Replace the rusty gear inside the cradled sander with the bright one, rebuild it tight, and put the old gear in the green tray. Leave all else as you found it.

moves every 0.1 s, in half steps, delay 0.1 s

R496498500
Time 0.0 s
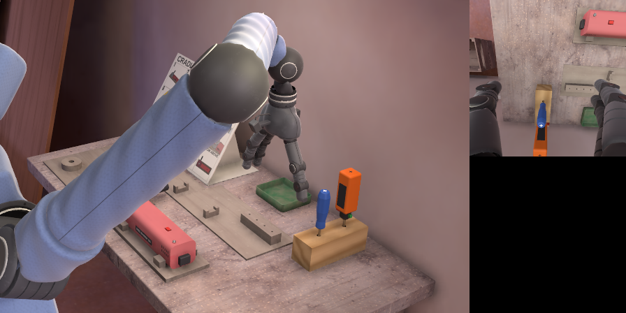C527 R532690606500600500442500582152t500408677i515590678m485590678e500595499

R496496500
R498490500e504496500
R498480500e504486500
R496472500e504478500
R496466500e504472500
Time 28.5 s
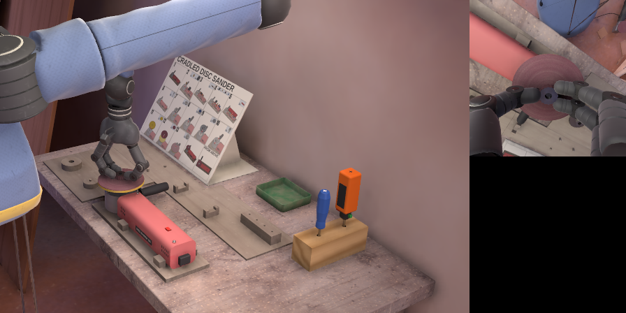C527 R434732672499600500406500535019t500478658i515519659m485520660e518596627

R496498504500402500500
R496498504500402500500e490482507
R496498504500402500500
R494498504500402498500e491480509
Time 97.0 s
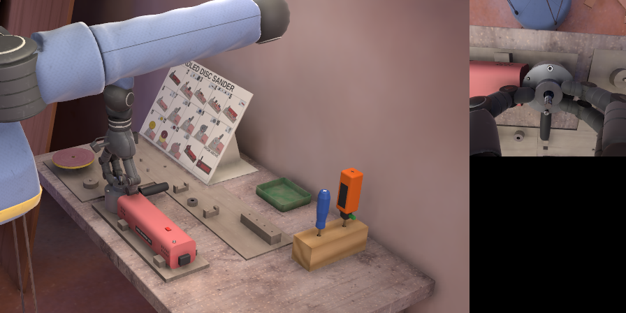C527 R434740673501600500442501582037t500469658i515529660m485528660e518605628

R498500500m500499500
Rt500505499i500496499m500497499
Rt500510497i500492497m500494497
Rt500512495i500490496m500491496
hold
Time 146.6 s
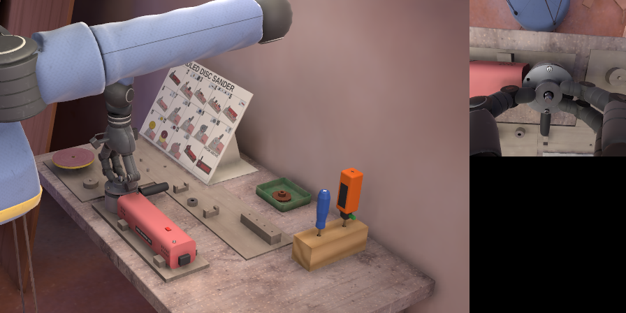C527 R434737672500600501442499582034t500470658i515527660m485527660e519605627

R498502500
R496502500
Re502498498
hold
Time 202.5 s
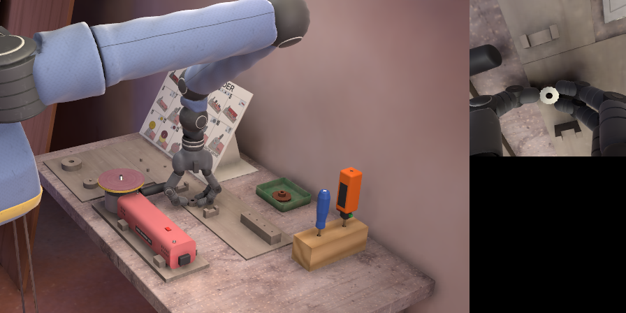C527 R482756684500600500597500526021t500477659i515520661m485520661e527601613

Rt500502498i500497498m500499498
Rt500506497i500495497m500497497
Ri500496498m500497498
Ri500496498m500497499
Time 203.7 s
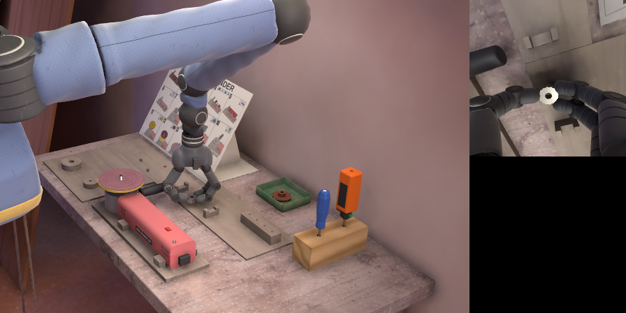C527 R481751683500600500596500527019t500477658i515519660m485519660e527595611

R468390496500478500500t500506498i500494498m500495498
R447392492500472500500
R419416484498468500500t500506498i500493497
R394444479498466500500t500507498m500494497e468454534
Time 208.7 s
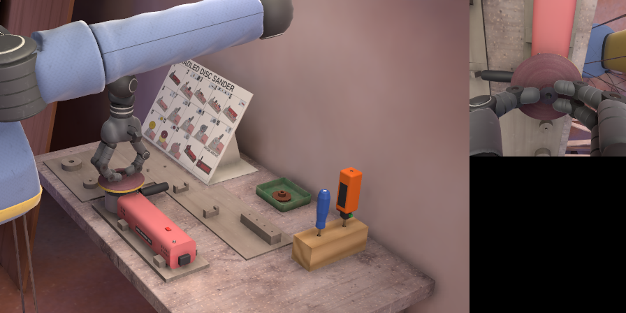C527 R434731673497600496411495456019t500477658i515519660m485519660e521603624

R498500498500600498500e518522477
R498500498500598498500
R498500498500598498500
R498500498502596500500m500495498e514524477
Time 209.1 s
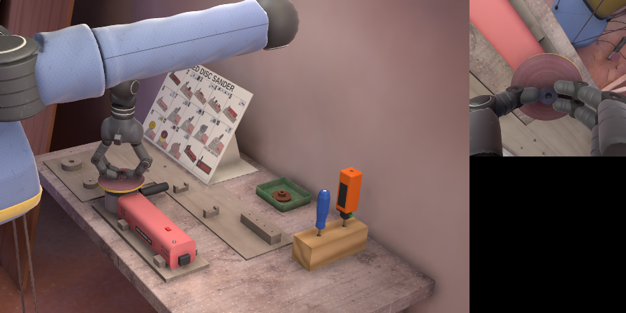C527 R434731673495600499402496518019t500477658i515519660m485519660e523606622

R496500498502594500500
R496500496500594500500
R496500498500594500500e507516489
R496502498500594498500
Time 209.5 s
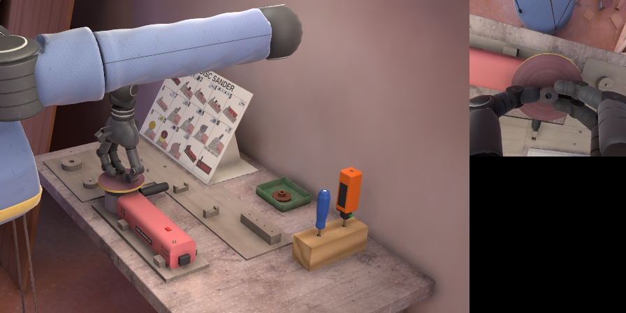C527 R434731673496600503443495582019t500477658i515519660m485519660e525611619

R496502498500594498500
R496502498500576500500t500502499i500497499m500497499e500510498
R496502496500540500500t500501500i500499500m500499500e500488500
Rt500499500i500501500m500501500e496476504
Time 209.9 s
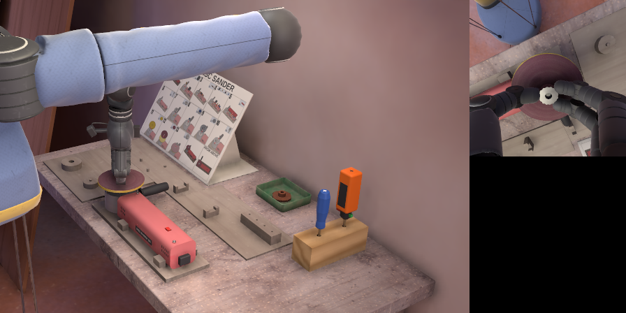C527 R434732672498600504492495600019t500477658i515519660m485520660e524612620

Rt500497500i500503500m500502500e496474504
R498500498500480500500t500496500i500504500m500504500e502478496
R498496500500444500500t500495500i500504500m500504500
R500498500500416500500t500498500i500503500e503488492
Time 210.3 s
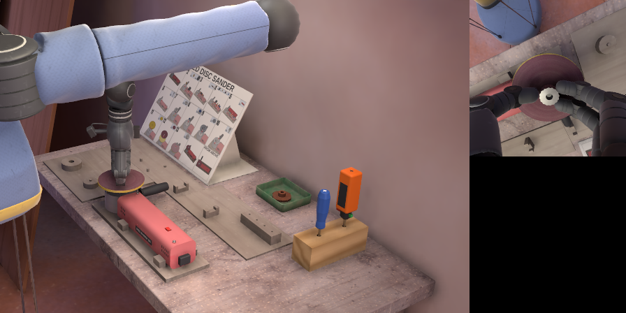C527 R434732672497600504474496597027t500473658i515523661m485523660e523606621

R500498500500406500500i500503500m500503500
R500496502498404500500e498484500
R498496502498402498500
R496498504500402498500e493480511
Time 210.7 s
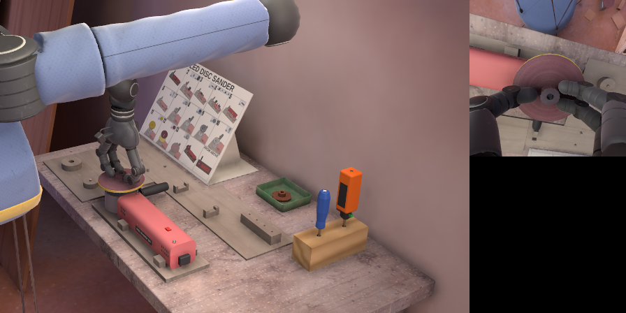C527 R435732672496600501418496557030t500473658i515526661m485526661e522603622

R496500502500404500500
R498498502500406500500
R498498500500406498500e496502506
R498496502500402498500
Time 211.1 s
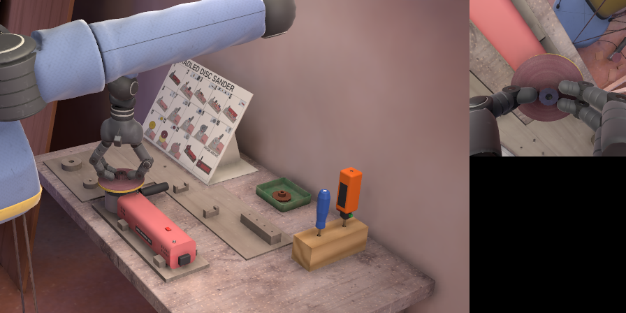C527 R435732673497600499401497490031t500473658i515526661m485526661e520600624

R496498502500400498500
R496498502502398498500e489478513
R494498500502398500500
R496498500500398500500e491478509
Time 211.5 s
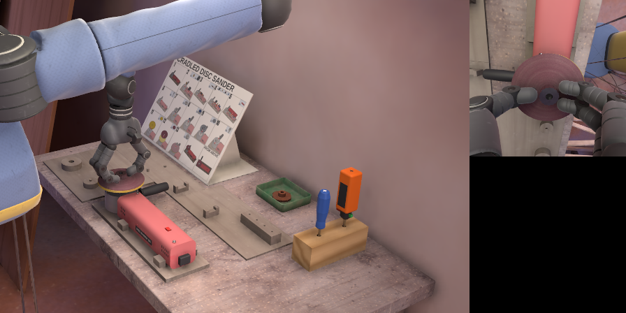C527 R434732673499600498434498425031t500473658i515526661m485526661e518597627

R496498500500400500500
R496498500502400500500e490480507
R496498500502400500500
R496496500500402500500
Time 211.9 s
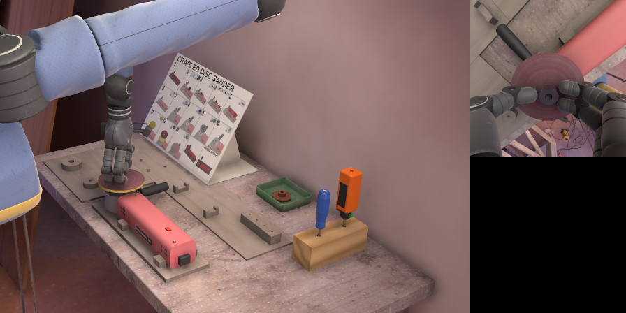C527 R434732673501600499502499400031t500473658i515526661m485526661e515592630

R496498498500404502500e498484498
R496498498500404502500
R496498498500402502500
R496498500500402502500e494482500
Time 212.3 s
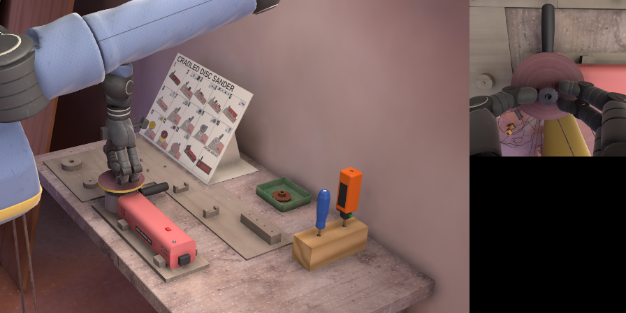C527 R434732673500600499568499426031t500473658i515526661m485526661e514589631

R498498500500404500500
R496496500500404500500
R496496498500402500500e496482500
R498498498500402500500
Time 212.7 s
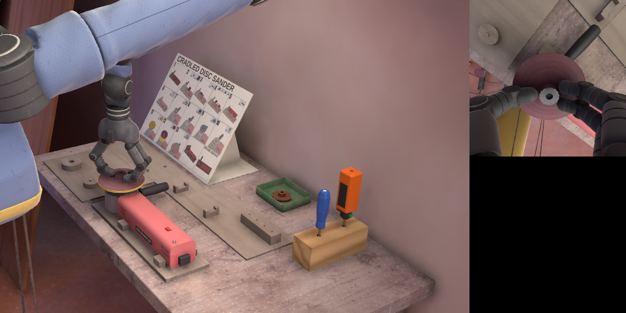C527 R434732673501600500599499489031t500473658i515526661m485526661e511584632

R498498498500404500500e492482503
R498498498498404502500
R498498498498402500500t500502500i500498499m500499499e492478503
R498498498500428500500t500506500i500494499m500494499
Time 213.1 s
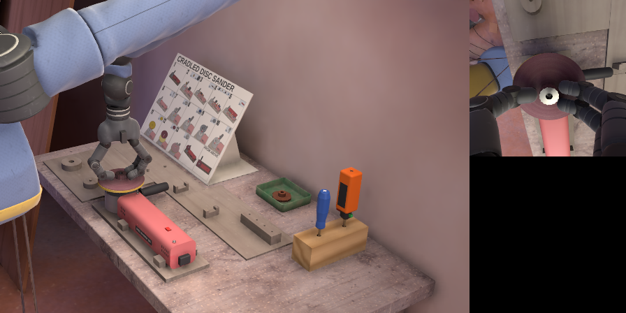C527 R434732672500600500587500549030t500473658i515526661m485526661e510581633

R498498500500466500500m500495500
Ri500495500m500495500
R498498500t500498500i500501500m500501500
R498498500500500500500t500506496i500495497m500495497
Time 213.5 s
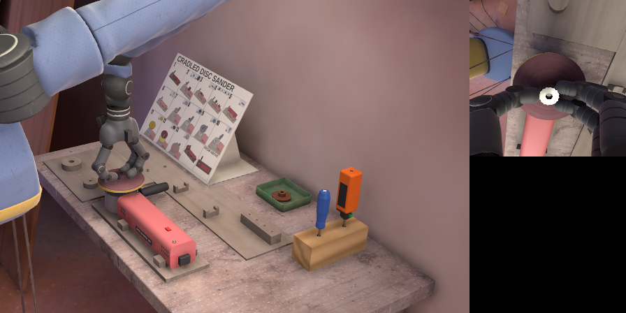C527 R434732672500600500572500569022t500477659i515521660m485521660e508579634

Rt500513493i500489495m500490495
Rt500515492i500487494m500488494
R496496500500526500500t500513493i500489495m500490495
R496496500500564500500t500511495i500491497m500491497
R496496502500590500500t500509496i500493497m500492497e513520491
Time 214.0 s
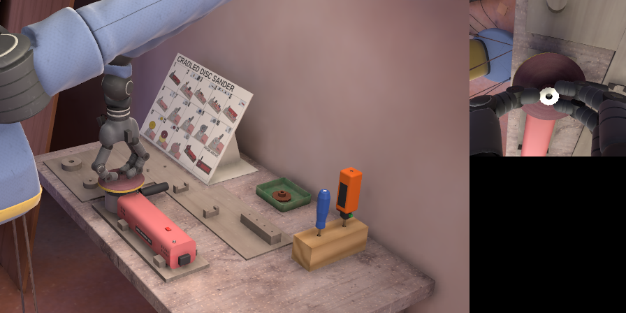C527 R434732672500600500581500559019t500478657i515519659m485520659e509580633

R496498502500596500500i500492497
R496498502502598500500t500510495
R498498502502598500500e515522487
R498498502500598500500t500508496i500493497m500493497
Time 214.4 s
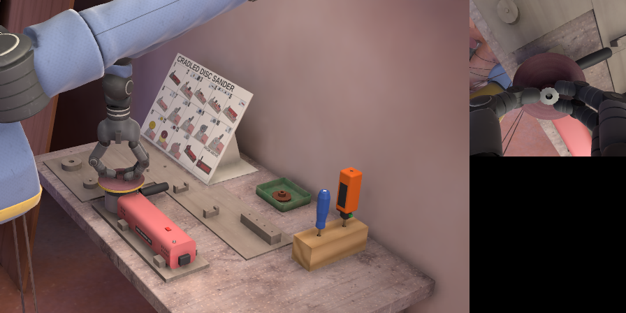C527 R434732673500600500600500492019t500478658i515520660m485520659e512585632

R498498502500598498500
R498498500500598498500i500494497e513522491
R498498500502598500500
R498498500502598500500t500507497m500494498e517520485
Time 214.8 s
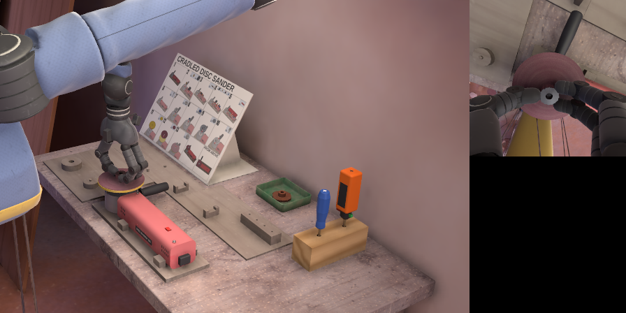C527 R434732673501600500576499434019t500478658i515520660m485520659e513588631

R498498500500598500500
R498498500500596498500
R498498500500596498500e511518491
R498498500502598498500
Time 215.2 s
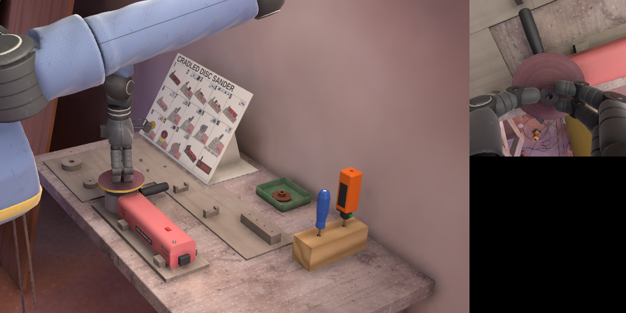C527 R434732673500600500505500400019t500478658i515520660m485519659e516593629

R498496498502598498500
R498496498500598500500e509520489
R498498498500598500500
R498498498500598500500t500506497i500495498m500496498
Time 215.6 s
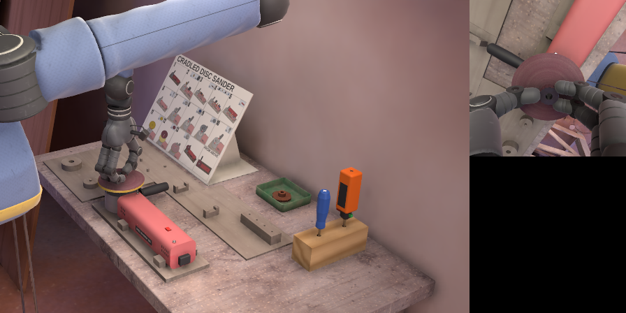C527 R434732673500600500437500422019t500478658i515520660m485519660e518597627

R498496498500598498500e509518491
R498496498500596498500
R496498498500596498500e509516491
R496498498500598500500
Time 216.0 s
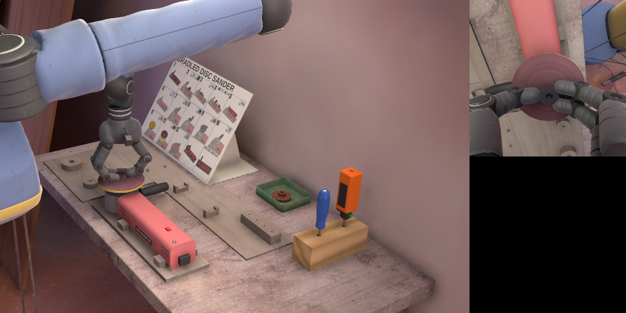C527 R435732673500600500402500482019t500478658i515520660m485519660e519601626

R496496498502598500500e507516489
R496496498502598498500
R496496498500598498500
R496496498500598500500e505520492
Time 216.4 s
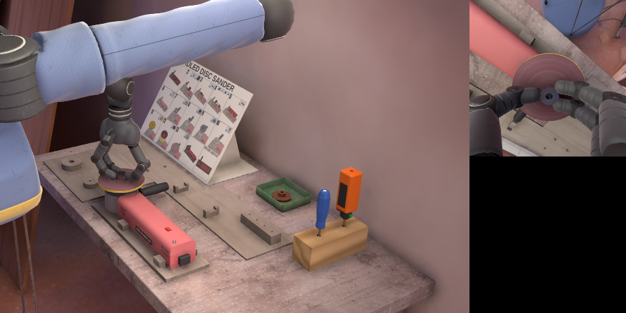C527 R435732672500600500415500552019t500478658i515520660m485519660e520605625

R494498498500598500500
R494496498500596500500e504516494
R496496500500596498500t500505498m500497498
R496496500502570498500t500502499i500498499m500498499e500504498
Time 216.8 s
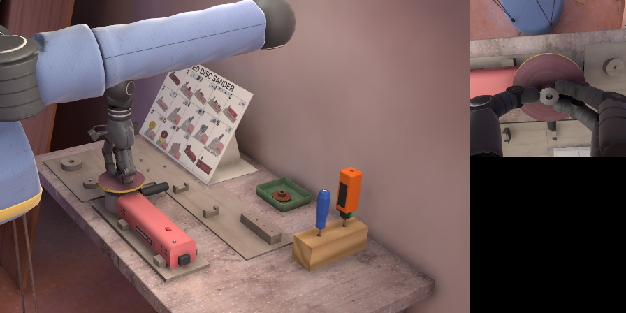C527 R434732672500600499470500595019t500478658i515520660m485519660e521608624

Rt500499500i500501500m500501500e500484498
Rt500498500i500502500m500502500e498474500
R496496500500498500500t500497500i500503500m500503500e496472502
R498498500500470500500t500496500i500504500m500504500e494476502
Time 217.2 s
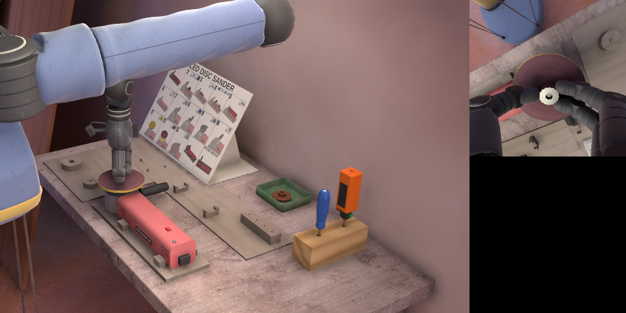C527 R434732672500600500491500600023t500476658i515521660m485521660e520603626

R498498500498432500500
R500498500498410500500e500484498
R500498500500402500500m500502500
R498498500500402500500i500501500e498484500
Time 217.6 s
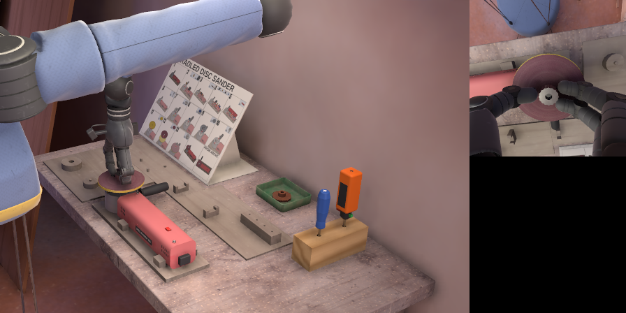C527 R434732672500600500445500583029t500473658i515525660m485524660e519599627

R498498500498404500500e502498498
R498496502498406500500t500501500
R498498502500406502500
R498498502500404500500
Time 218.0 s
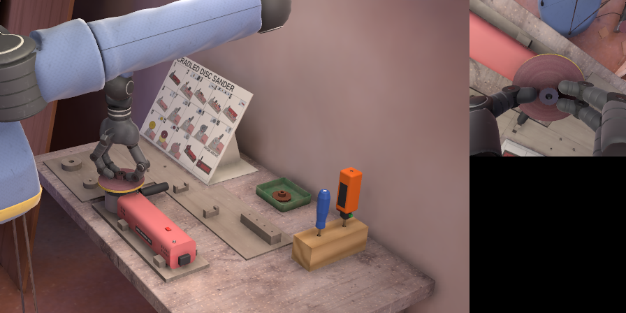C527 R434732672500600500406501535030t500472658i515526660m485525660e518599627

R498498500500404500500
R496498502500402500500e492482505
R496498502500402500500
R496498500500404500500
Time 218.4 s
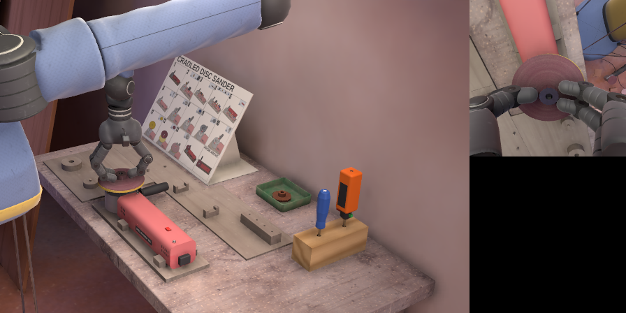C527 R435732673500600500410500457030t500473658i515526660m485526660e517595628

R498498500498404500500e496484502
R496496500500404500500
R494496502500402500500e492480505
R496498500500402500500
